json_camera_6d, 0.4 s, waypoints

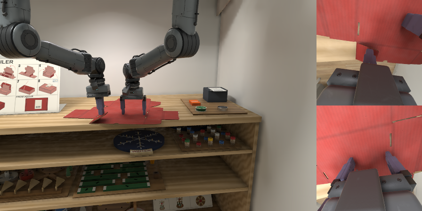R -121 31 1141, 0 93 37, 100 2 -5, 94. L -260 29 1048, 7 97 24, 100 -5 -8, 0. Base. Camera 324, 0 -97 -24
{"right": {"position": [-0.121, 0.031, 1.141], "rotation": [0.055, -0.366, 0.929, 0.998, 0.016, -0.053], "gripper": 0.094}, "left": {"position": [-0.260, 0.029, 1.048], "rotation": [0.063, -0.240, 0.969, 0.995, -0.054, -0.078], "gripper": 0.000}, "base": [0.000, 0.000, 0.000]}

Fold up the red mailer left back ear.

{"right": {"position": [-0.120, 0.041, 1.142], "rotation": [0.064, -0.373, 0.926, 0.998, 0.018, -0.061], "gripper": 0.094}, "left": {"position": [-0.286, -0.014, 1.112], "rotation": [0.063, -0.241, 0.968, 0.997, -0.026, -0.071], "gripper": 0.000}, "base": [0.000, 0.000, 0.000]}
